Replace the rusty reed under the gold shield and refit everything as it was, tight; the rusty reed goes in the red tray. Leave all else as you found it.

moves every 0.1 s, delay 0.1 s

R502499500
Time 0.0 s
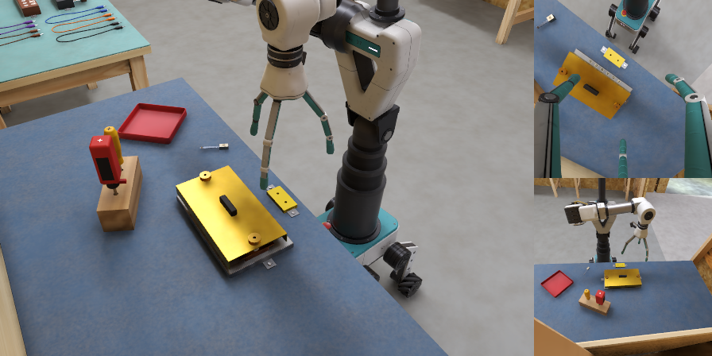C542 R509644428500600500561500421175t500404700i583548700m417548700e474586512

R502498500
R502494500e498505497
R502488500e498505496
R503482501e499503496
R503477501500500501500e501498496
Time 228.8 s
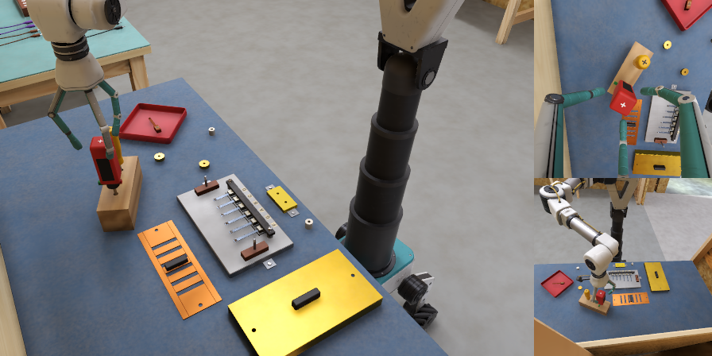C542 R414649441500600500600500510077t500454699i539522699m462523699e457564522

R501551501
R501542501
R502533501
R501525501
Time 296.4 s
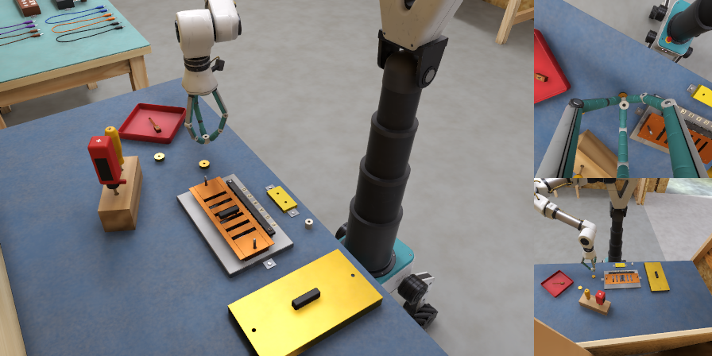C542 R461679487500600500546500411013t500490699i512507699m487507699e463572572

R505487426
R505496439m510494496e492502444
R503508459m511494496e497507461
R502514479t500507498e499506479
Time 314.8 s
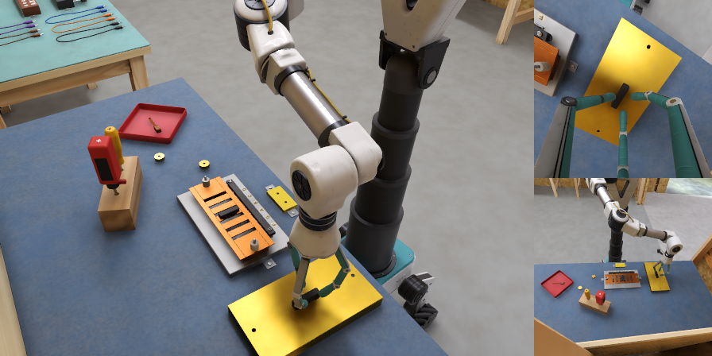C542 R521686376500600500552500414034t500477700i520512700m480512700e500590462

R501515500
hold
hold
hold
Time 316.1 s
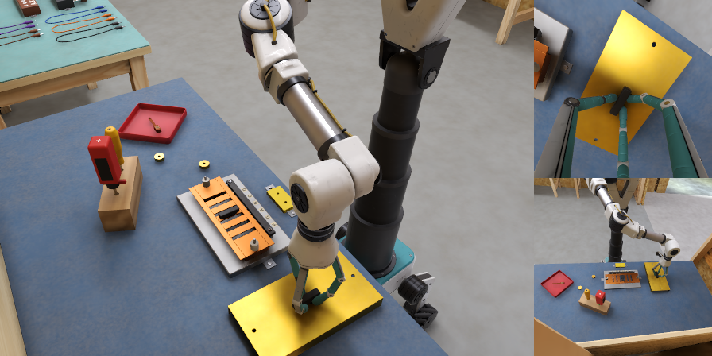C542 R521692376500600500552500414019t500481700i512508700m488508700e502593462

Rm505496499
Rm505496499
Rm505496499
Rm505496499
Rt500503499i497498499m502497499
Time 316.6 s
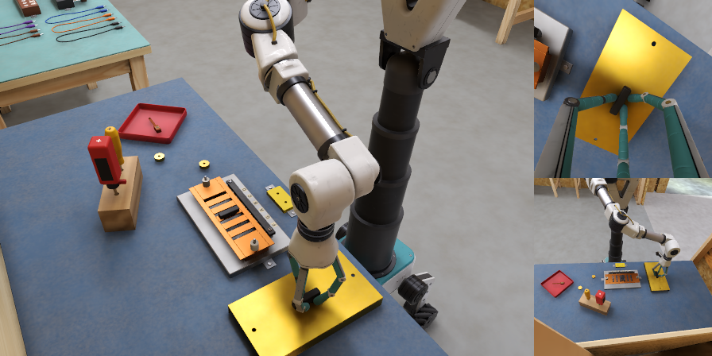C542 R521692376500600500552500414018t500480700i514508700m492506700e502593462

Rt500509497i491495496m507494496
Rt500514495i485491494m513490493
Rt500516495i486491494m516488492
R501497500t500516495i491491496m513487493
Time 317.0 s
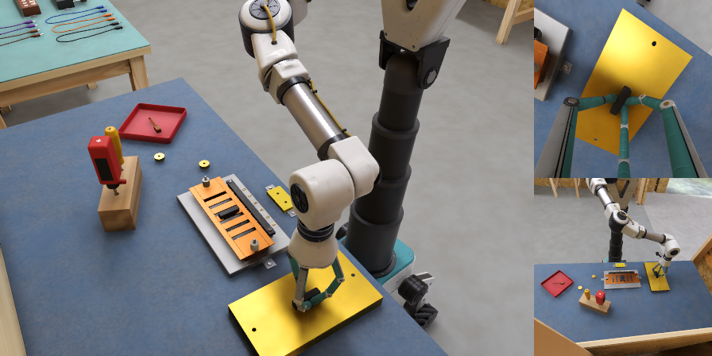C542 R521692376500600500552500414010t500482699i506506697m496506698e502593462

R501490500t500515495i493491496
R501482501m511487494
R501473501e490485500
R500468502500503500500m509486494e488482501
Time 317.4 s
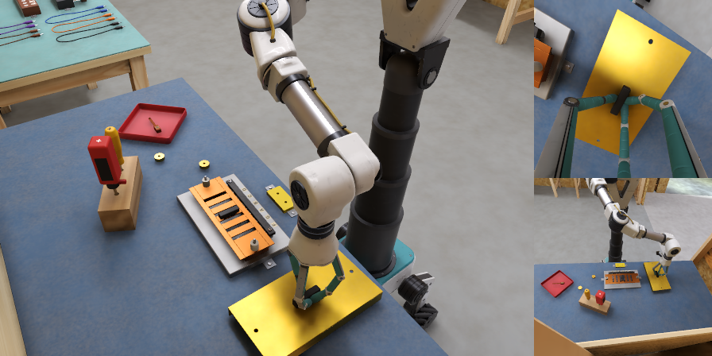C542 R520690376500600500552500414009t500482699i507505697m497505698e502593463

R497459507500512500500e480479507
R489453516500523500500e470479515
R476457533500534500500i493491497m508485494e456483530
R463468549500540499500e446489545
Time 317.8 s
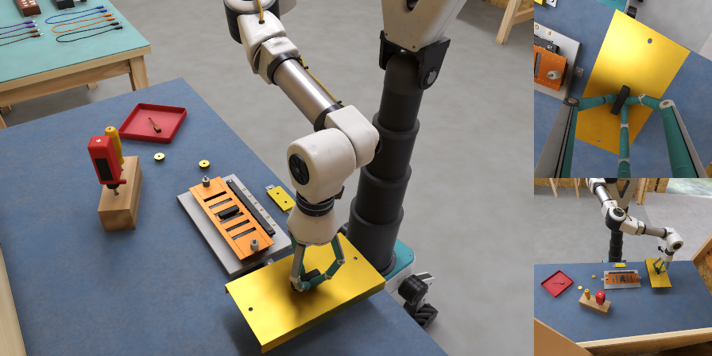C542 R518676380500600500534500406009t500481699i507505697m497505698e492585467

R454481561500543499500e443496557
R450490567500544499500e446500563
R449495569501544500500m507484494
R449497569501544500500
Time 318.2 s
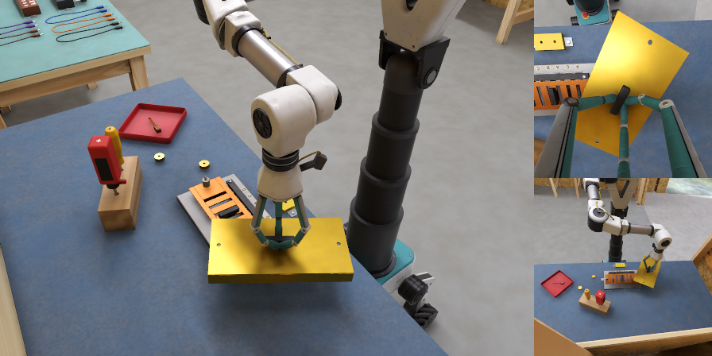C542 R504671397500600499493499400009t500481699i507505698m497505698e478584482

R450497568501544500500i494492497
R450498567501545500500e469502571
R452501565501545500500e475502569
R456506560501544500500i496492497m506484494e482504563
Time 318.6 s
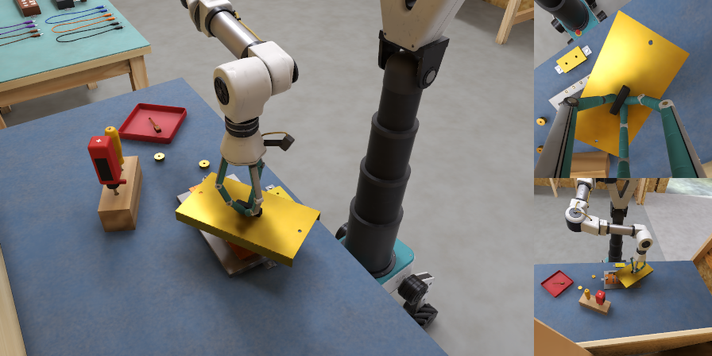C542 R488671419500600499446499416009t500481699i507504698m497504698e466586505

R468514544501537500500e491510547
R481520526501529500500e498513528
R493517511500517500500e501510512
Re501505504
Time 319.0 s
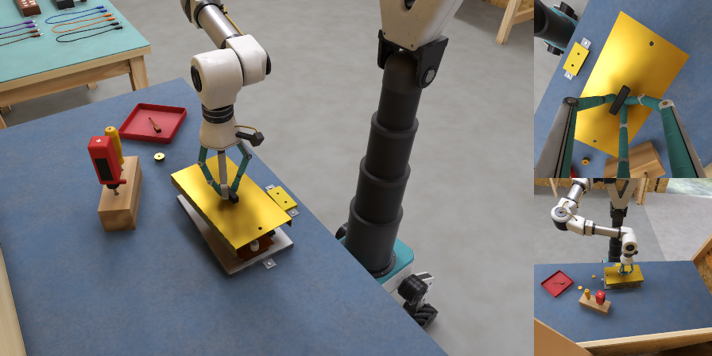C542 R478676434500600500417500444009t500480699i507504697m496504698e462588522

R501502500500503501500
Rt500517495i497491498m507485495
hold
hold
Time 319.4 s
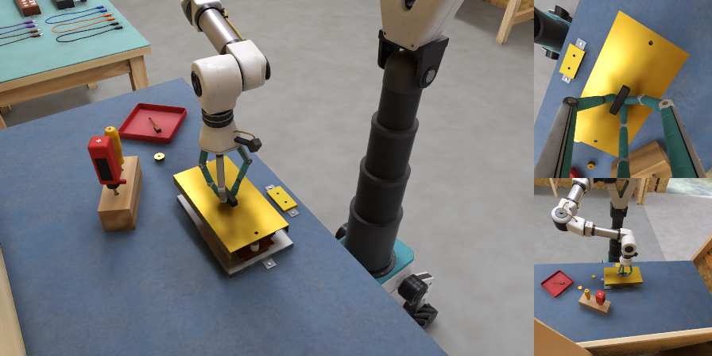C542 R477678434500600500415499448009t500480700i507504698m497504698e462589523

hold
hold
hold
R501501500500501498500
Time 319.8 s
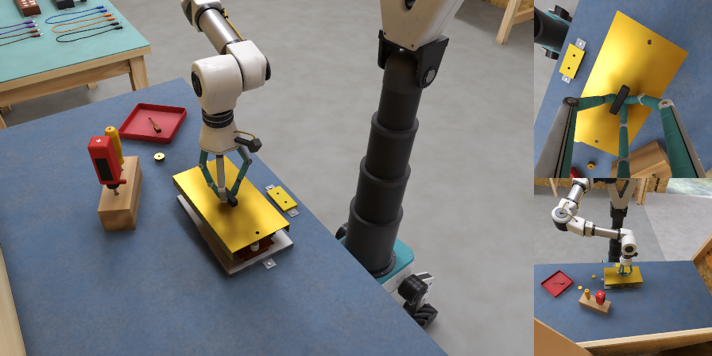C542 R477678434499600500415499448009t500480700i508503698m497504698e462589523

R500504500499502497500
R499506500499503496500t500518494i497491497m505486495
R498507500499503496500
hold
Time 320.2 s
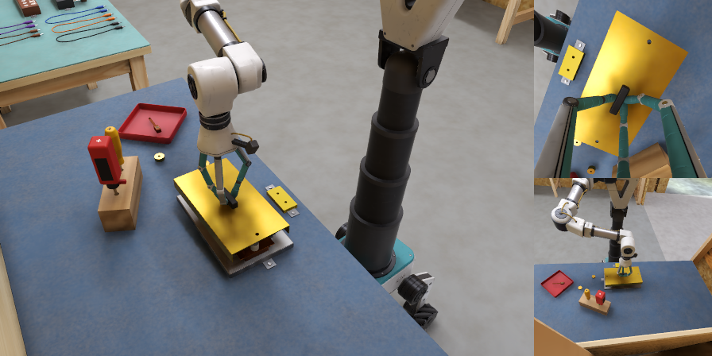C542 R477680434503600499414502449009t500480700i508503698m497504698e462590524

R501502501499502499500
R502499500
hold
R502497500500500500500
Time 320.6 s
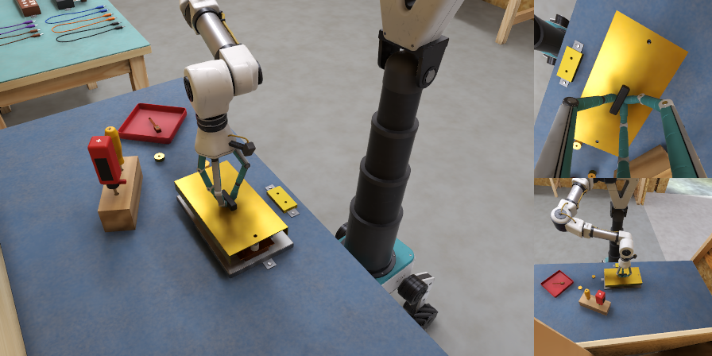C542 R477681434504600498413503451009t500480700i508503698m497504698e462591525

hold
hold
R501498500
hold
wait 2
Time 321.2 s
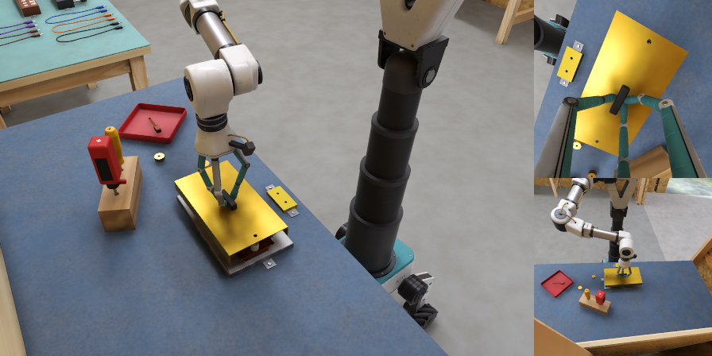C542 R477681434504600498413503451009t500480700i508503698m497504698e462591525

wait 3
R502499499500501500500
hold
R502500500
R502501500500501501500
hold
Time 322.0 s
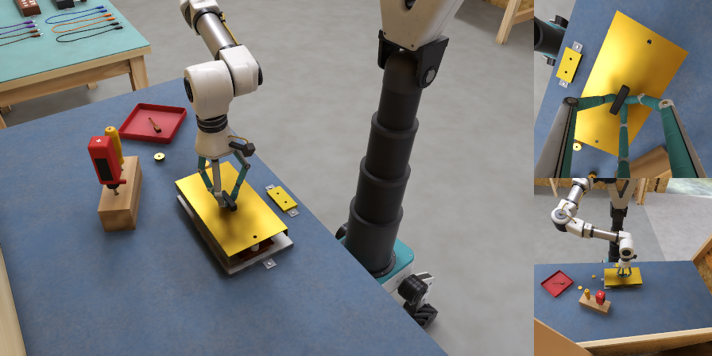C542 R477682434504600498412503452009t500480700i508503698m497504698e462591524

R502501500
R501501500
R501501500
R501501500
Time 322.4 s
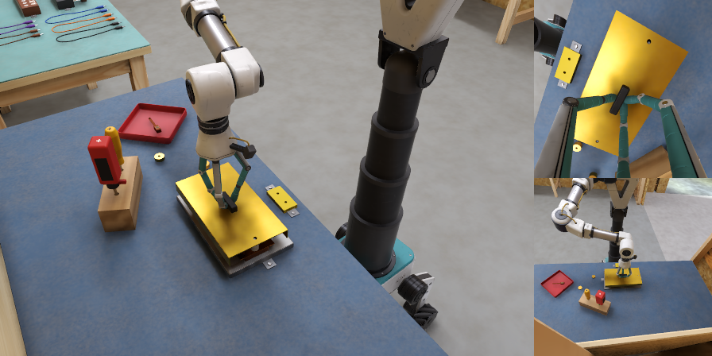C542 R477683434504600498412502452009t500480700i508503698m497504698e463592524

R501502500
R501503500
R501503500
R502502500
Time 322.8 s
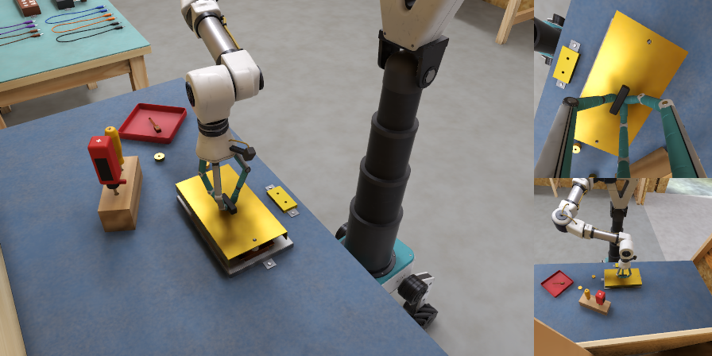C542 R477684434504600498412502452009t500480700i508503698m497504698e463593524

R502501500
R502501500
hold
hold
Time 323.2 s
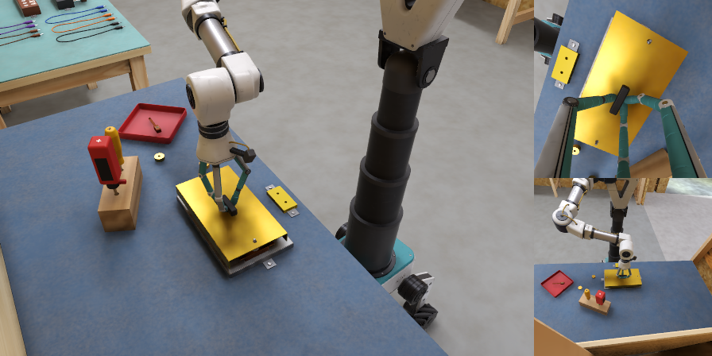C542 R477686434504600498412502452009t500480700i508503698m497504698e463593524

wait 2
R502499500t500510497i499496499m503493498
R502498500t500499500i500500501m500500501
Ri501500500m499500500
R501497500t500499500i502500500m498500500
R501495500t500499499i502501499m498500499
R501491500t500498500i503501500m497501500
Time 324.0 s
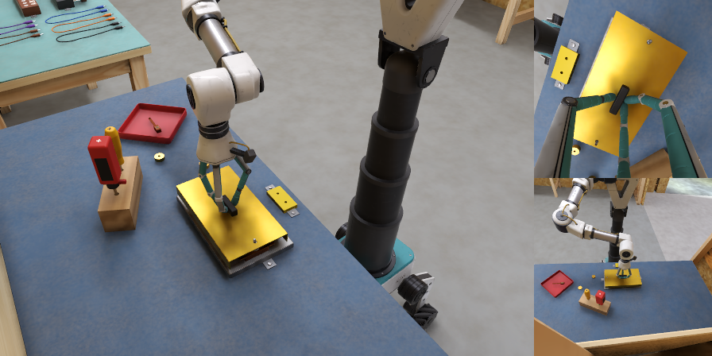C542 R477685434504600498412502452013t500478700i509504698m496505699e463593524

R502484500500498500500t500492500i510506501m488506500
R500477502500493500500t500492500i511507501m485507500
R494472509500479501500t500497500m488506501e491479510
R485471520499464501500t500502500m494503501e489475521
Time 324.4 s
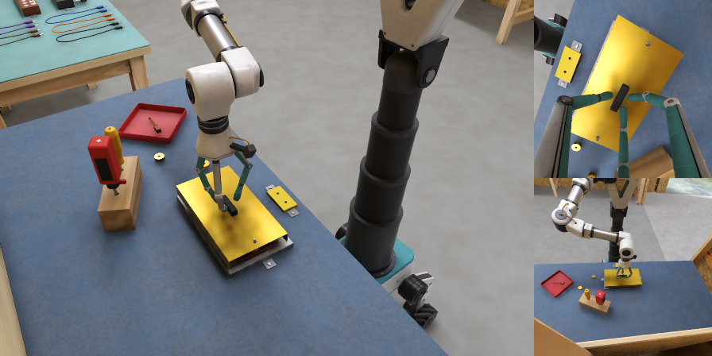C542 R477682434504600498413502450033t500470700i518510699m485510699e462592525

R473480536499451501500t500504500i501501501e488473536
R461491550499444501500t500504500m499500500
R454500558499441502500
R451504562499440502500
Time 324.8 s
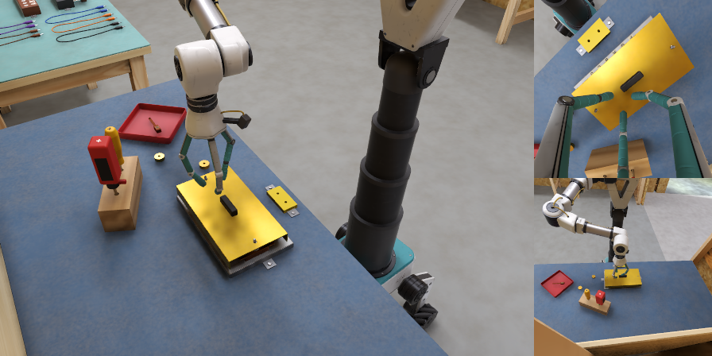C542 R470675443503600498444500417038t500474700i522512700m479513700e459584534

R451505562499439502500
R451505563500439502500e503484554
R451505562500439502500e505483551
R451505563500439502500e506482546
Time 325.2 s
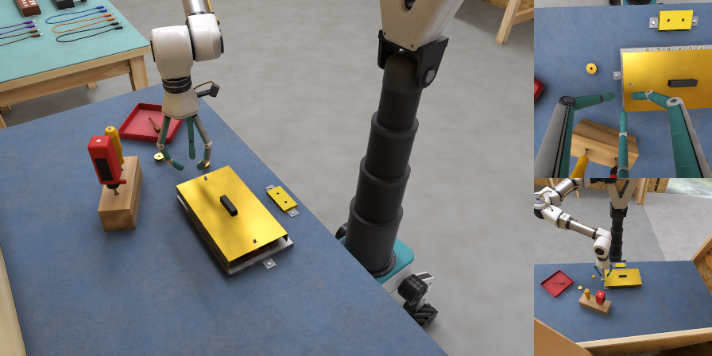C542 R454676463502600498507498400037t500475700i522512700m479513700e459579553

R450504562500439501500e508486543
R451506561500439501500e509489539
R457517554500439502500e508496529
R466528544500442502500
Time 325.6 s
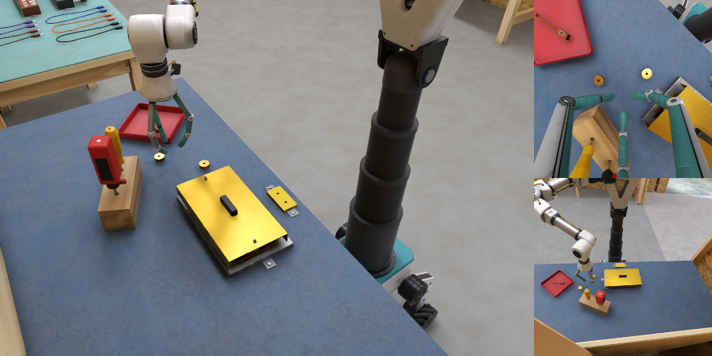C542 R438679484502600499568498426037t500475700i522512700m479513700e462574567

R479534528500452502500
R490531514501464501500
R498521505501478501500
hold
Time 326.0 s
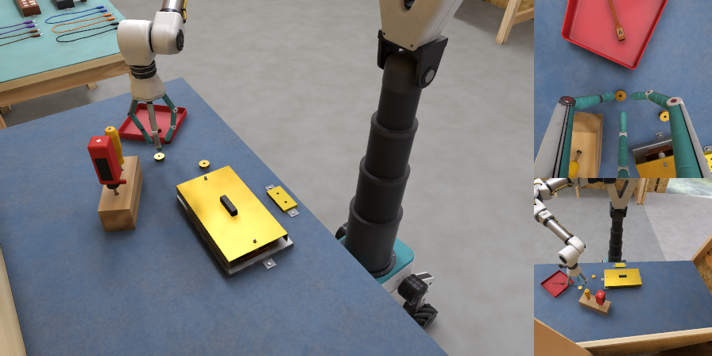C542 R428688496501600500597499474037t500475700i522512700m479513700e463575571

R502503500500496501500
hold
hold
hold
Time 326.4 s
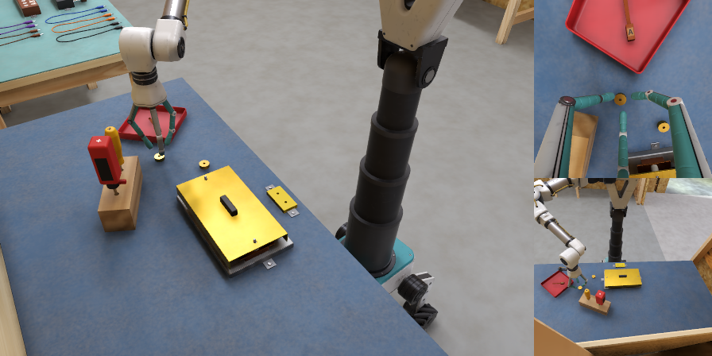C542 R428691496500600500599500484037t500475700i522512700m479513700e463576570

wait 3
R500503497
R498508495
R498513494
R499515496
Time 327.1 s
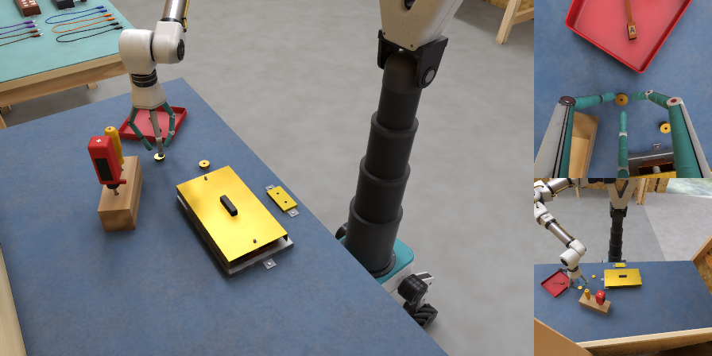C542 R428694495500600500599500483037t500475700i522512700m479513700e463577568

R501514498
R501513499
R501508500
hold
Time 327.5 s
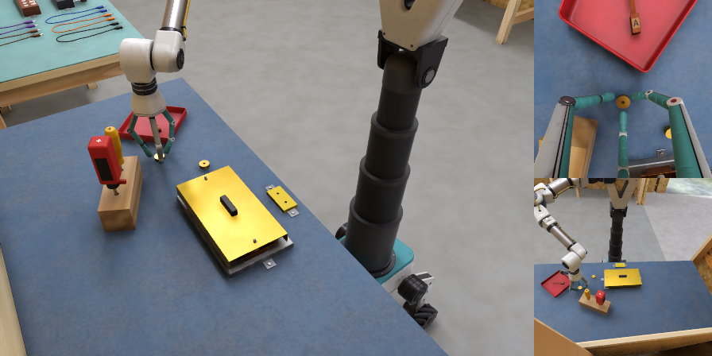C542 R427698494500600500599500483037t500475700i522512700m479513700e462579567

hold
R502499500
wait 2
Rt500505500i495497500m504497500
hold
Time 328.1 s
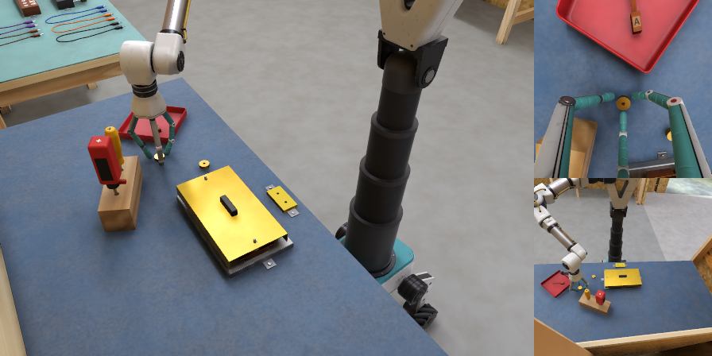C542 R427699494500600500599500483035t500476700i520512700m479512700e463580566

Rt500505500i495497500m505497500
Rt500505500i495497500m505497500
Rt500505500i495497500m505497500
Rt500501500i498499499m502499499
Rt500504498i493496497m507496497
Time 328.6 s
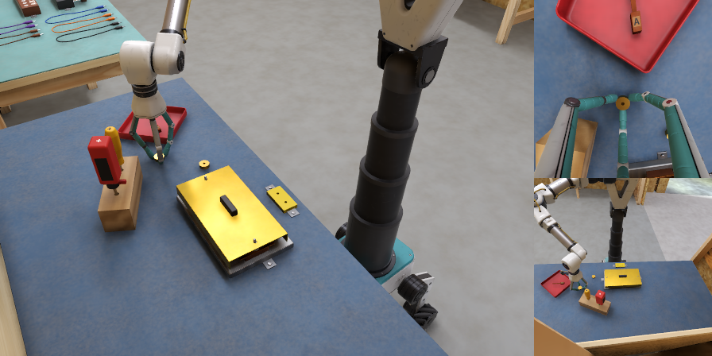C542 R427699494500600500599500483024t500482700i516509701m484509700e463580566

Rt500509497i487493495m512493495
Rt500512496i484491494m515492494
hold
R502494500m514492495
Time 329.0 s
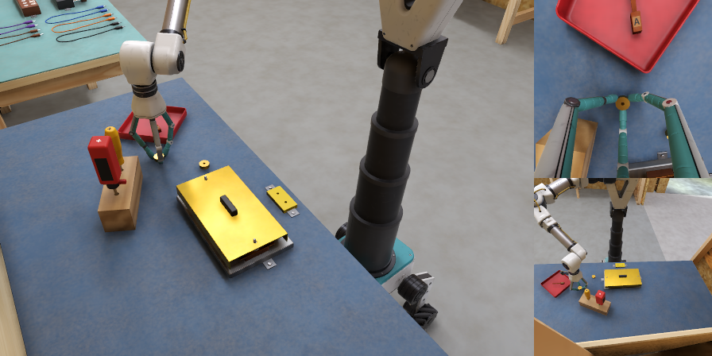C542 R427699494500600500599500483022t500483699i515508700m485509699e463580566

R502486500
R501478500
R501472500
R501470500
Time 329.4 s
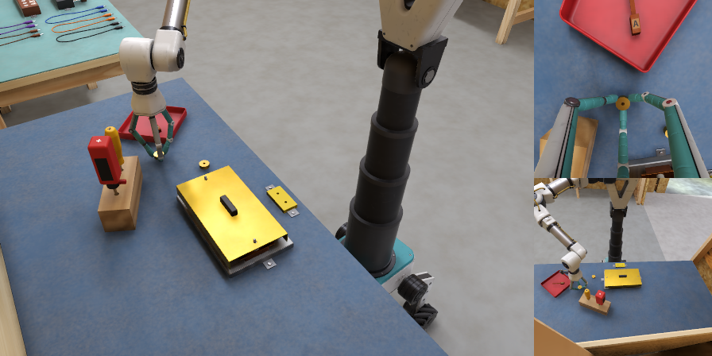C542 R427695494500600500599500483022t500483699i515509700m485509699e463578568

R502468499
R502467499500496500500e500486507
R503463499500487500500e500482508
R512463491500472500500
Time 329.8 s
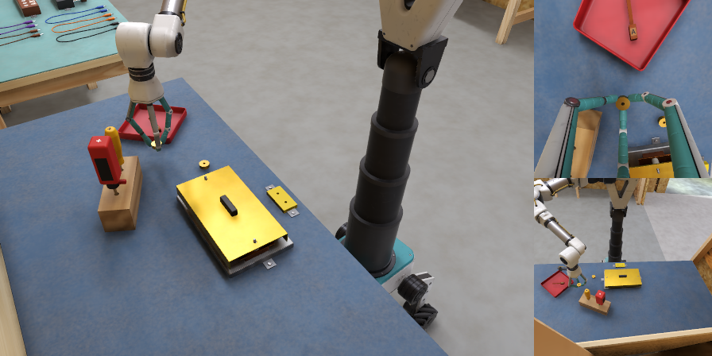C542 R427687494500600500599500484022t500483699i515509700m485509699e463575570

R529469477500456500500
R547477463500444500500
R559484453500437500500
R564488449500434500500e491498469
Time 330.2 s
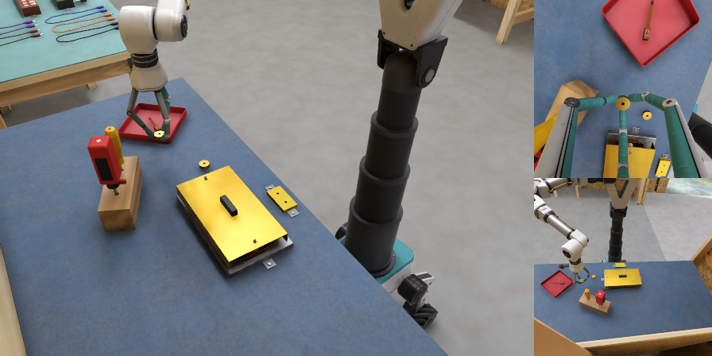C542 R436676487500600500595500532022t500483699i515509700m485509699e462571568

R566490448500434500500e490498461
R564493449500434499500e490497456
R560498453500435499500
R548506462500442500500m513491495
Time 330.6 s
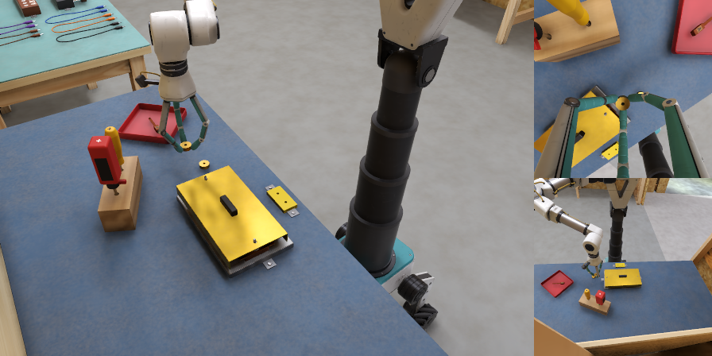C542 R454673472500600500556500583022t500483699i515509700m485509699e459570558

R532515476500453500500
R518518488500468500500
R507513496500482499500
hold
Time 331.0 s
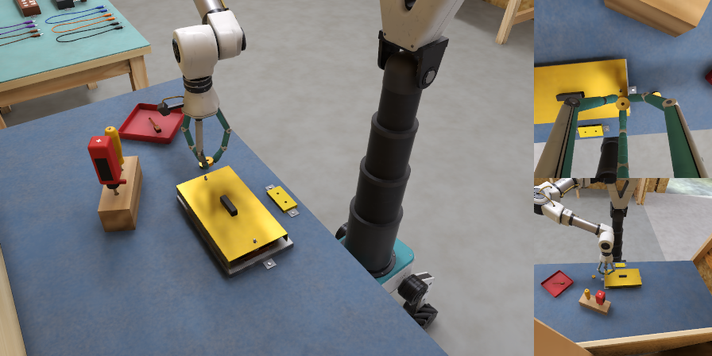C542 R466677462500600501503499600022t500483699i515509700m485509699e457572547

R501501500499498500500
R502499500
hold
hold
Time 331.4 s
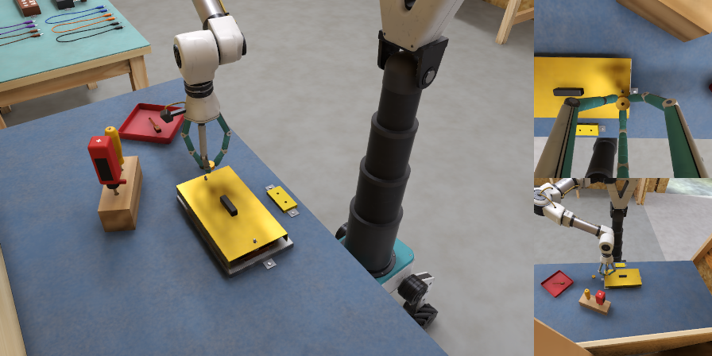C542 R466679461501600500496500600022t500483699i515509700m485509699e457573547

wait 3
R501499500
R499501498
R498502497
R497503497
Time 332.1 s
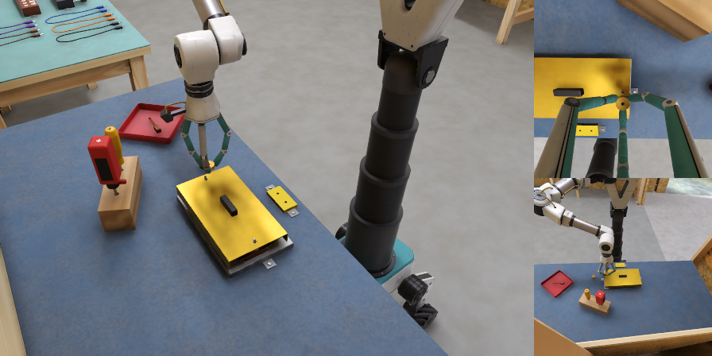C542 R466679461500600500496500600022t500483699i515509700m485509699e457573547

R497504497
R496504497500499501500
R496504497
R497504497i486490494
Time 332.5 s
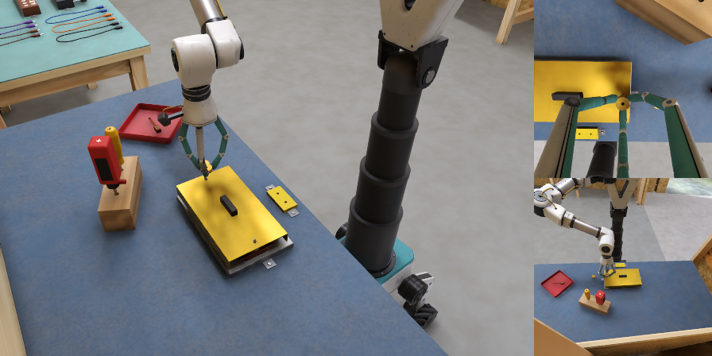C542 R464681460500600500496500600022t500483699i515509700m485509699e457574545

R499503498
R501503499
R501502500
R501502500
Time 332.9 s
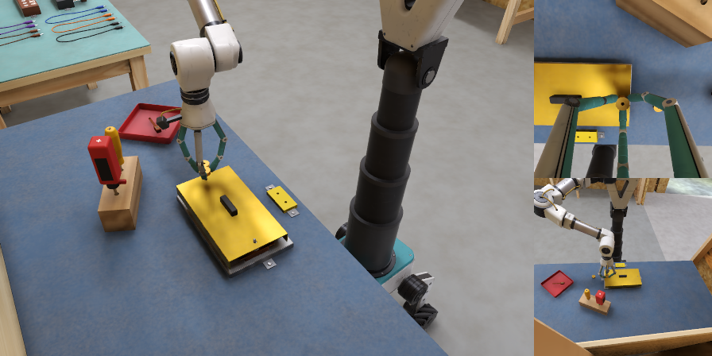C542 R463682460500600500495500600022t500483699i515508699m485509699e457574545

R501502499
R501502499
R502502499
R502502500
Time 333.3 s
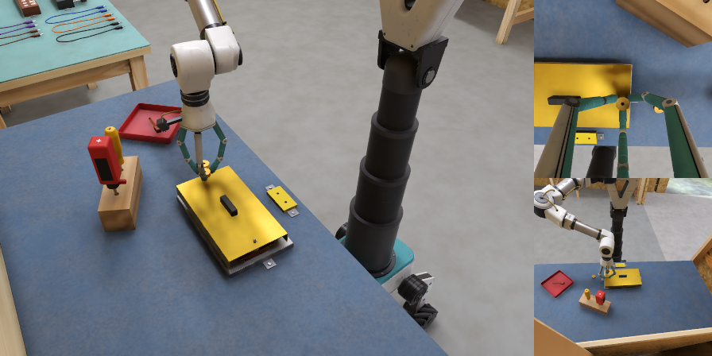C542 R463683460500600500495500600022t500483699i515508699m485509699e457575544

R502502500
R501502500
R501502500
hold
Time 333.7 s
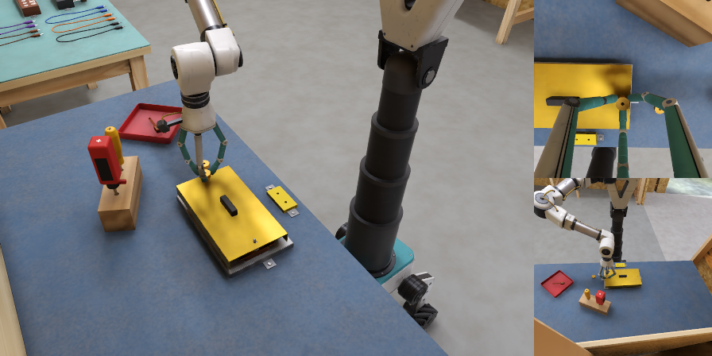C542 R463684460500600500495500600022t500483699i515508699m485509699e457576544

R502500500
hold
hold
R502499500501525500500
R502499500501549500500e501505503
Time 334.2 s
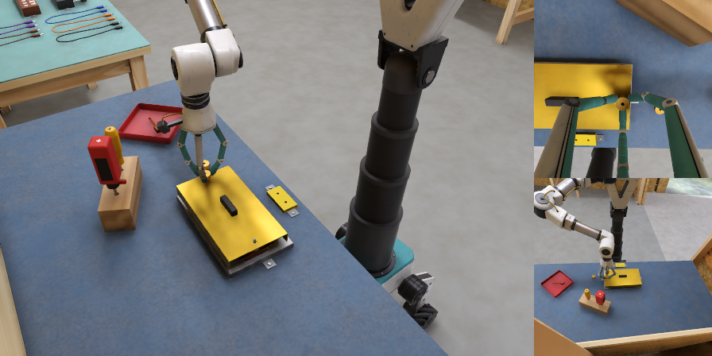C542 R463685460500600500495500600022t500483699i515508699m484509699e458576544

R502499500500569500500i485492495
R501499500500576500500
R501499500500579500500m512490496
R501499500500580500500
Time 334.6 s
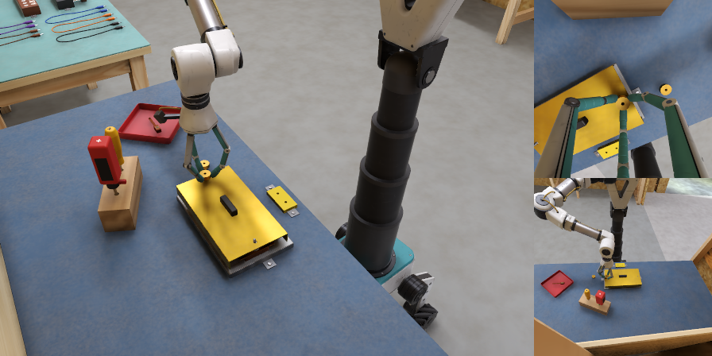C542 R463685460500600500563500578022t500483699i515508699m485509699e458580545

R502499500500580500500e503511506
R502499500500580500500
R502499500500580500500
R501499500500580500500
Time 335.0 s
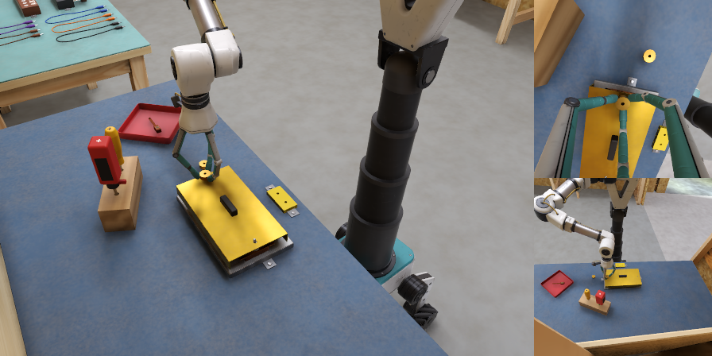C542 R463685460500600500600500501022t500483699i515508700m485509699e459584547

R501500500500580500500
R501499499500579500500e504512505
R501499499500579500500
R501499499500580500500
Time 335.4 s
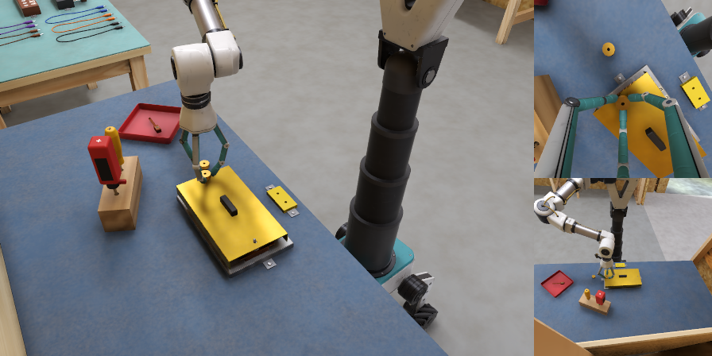C542 R463685460500600500565499424022t500483699i515508700m485509700e461588548

R501500500500580500500
R501500500500580500500e505513504
R501500500500580500500m512489495
R501499500500580500500
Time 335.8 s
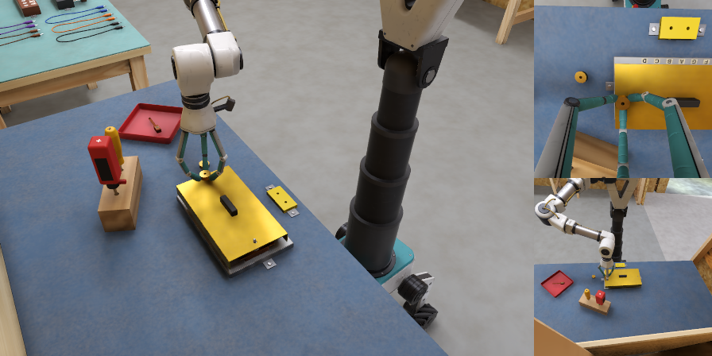C542 R463685460500600499482499402022t500483699i515508700m485509699e462593549

R501500500500580500500
R501499500500580500500e507516504
R501499500500580500500
R501499500500580500500e506513503
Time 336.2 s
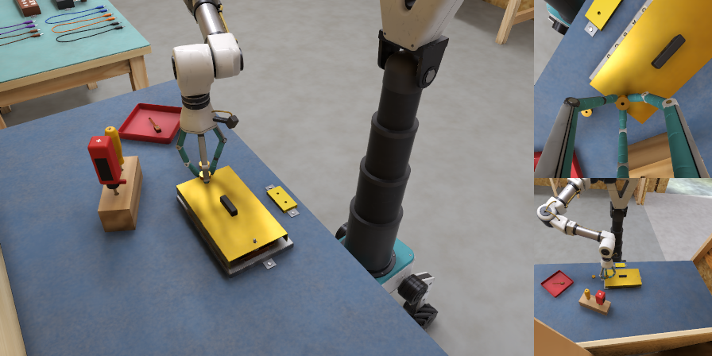C542 R463685460500600500413500451022t500483699i515508700m485509699e465598550

R501500500500579500500
R501499500500579500500t500509497i487493495m510491496
R501500500500579500500
R501500500500576500500t500510497e509516502
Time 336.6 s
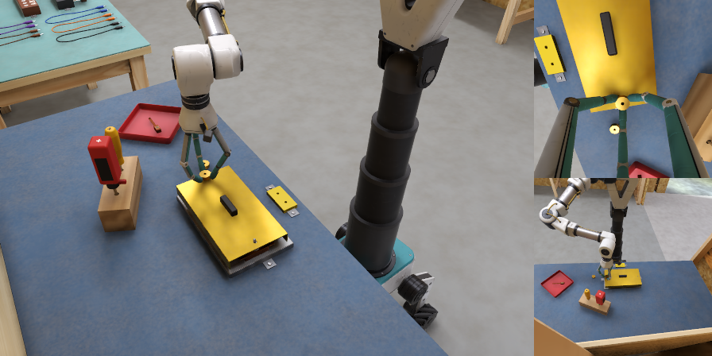C542 R463685460500600500403500525022t500482699i515508700m485508699e466601551

R502500500500556500500t500509497i489494496m508492496
R502499500t500509498
Rt500508498i491494497m508492497
Ri490494497m509492497
